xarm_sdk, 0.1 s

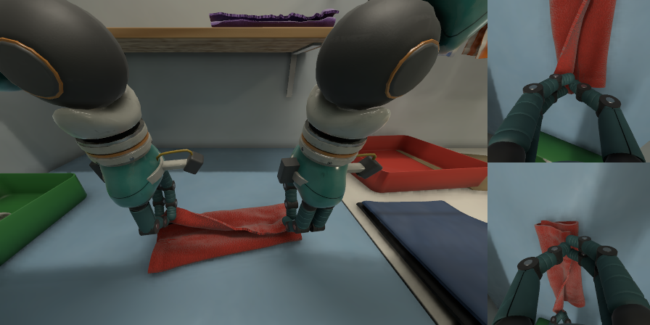R 403 -86 70, 24 4 -97, -96 -14 -24, 0, tips 0 -6 145, 12 4 146, -12 4 146. L 405 139 72, 26 4 -97, -96 -13 -26, 0, tips 0 9 146, 12 0 145, -12 -7 148. Base. Head 0 29. Camera 199 0 289, 88 0 -48, 0 -100 0
right.set_servo_cartesian([402.9, -86.3, 70.3, -165.9, 0.2, -81.9])
right.set_gripper_position(0)
right.move_thumb(0.0, -5.9, 144.7)
right.move_index(11.5, 3.9, 146.3)
right.move_middle(-11.5, 3.5, 146.3)
left.set_servo_cartesian([404.6, 139.1, 71.9, -165.0, 0.0, -82.0])
left.set_gripper_position(0)
left.move_thumb(0.0, 8.5, 145.9)
left.move_index(11.5, 0.4, 145.0)
left.move_middle(-11.5, -7.5, 147.8)
base.move(0.0, 0.0, 0.0)
head.move(0.0, 28.7)

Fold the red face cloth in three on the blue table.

right.set_servo_cartesian([402.9, -86.3, 70.1, -165.9, 0.2, -81.9])
right.move_thumb(0.0, -4.0, 143.7)
right.move_index(11.5, 2.4, 145.7)
right.move_middle(-11.5, 2.9, 145.6)
left.set_servo_cartesian([405.1, 139.2, 65.1, -161.9, 0.0, -81.5])
left.move_thumb(0.0, -0.2, 142.1)
left.move_index(11.5, 2.0, 144.3)
left.move_middle(-11.5, 1.6, 144.3)
base.move(-0.1, 0.1, 0.0)
head.move(0.0, 28.8)
